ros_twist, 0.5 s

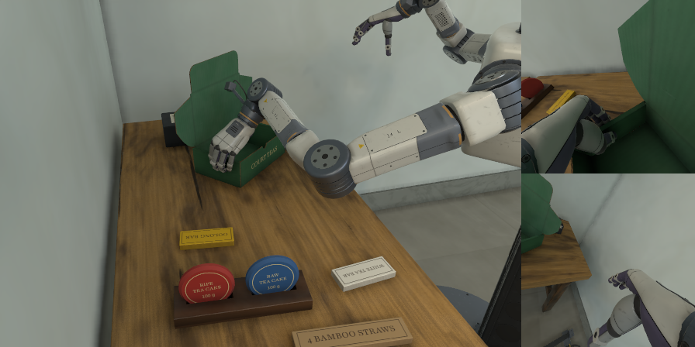R 492 -250 278, 17 0 -99, 99 -1 17, 96, tips 15 -12 123, 21 106 124, 4 106 125, -13 107 122, -28 104 102. L 680 332 58, 31 -3 -95, -9 -100 0, 4, tips 16 -37 124, 20 -57 125, 4 -56 125, -12 -54 122, -27 -53 109. Base. Camera 42 1093 607, 47 -72 -51, -84 -55 0

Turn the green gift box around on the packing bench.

right_twist: {linear: {x: 0.000, y: 0.000, z: 0.000}, angular: {x: 0.00, y: 0.00, z: 0.00}}
right_gripper: {position: 0.096}
right_thumb: {thumb_x: 0.000, thumb_y: 0.000, thumb_z: 0.000}
right_index: {index_x: 0.000, index_y: 0.000, index_z: 0.000}
right_middle: {middle_x: 0.000, middle_y: 0.000, middle_z: 0.000}
right_ring: {ring_x: 0.000, ring_y: 0.000, ring_z: 0.000}
right_little: {little_x: 0.000, little_y: 0.000, little_z: 0.000}
left_twist: {linear: {x: 0.000, y: 0.000, z: 0.000}, angular: {x: 0.00, y: 0.00, z: 0.00}}
left_gripper: {position: 0.027}
left_thumb: {thumb_x: -0.003, thumb_y: 0.071, thumb_z: 0.020}
left_index: {index_x: -0.001, index_y: -0.050, index_z: 0.010}
left_middle: {middle_x: -0.001, middle_y: -0.034, middle_z: 0.003}
left_ring: {ring_x: 0.000, ring_y: -0.026, ring_z: 0.002}
left_little: {little_x: 0.000, little_y: -0.031, little_z: 0.000}
cmd_vel: {linear: {x: 0.000, y: 0.000}, angular: {z: 0.000}}
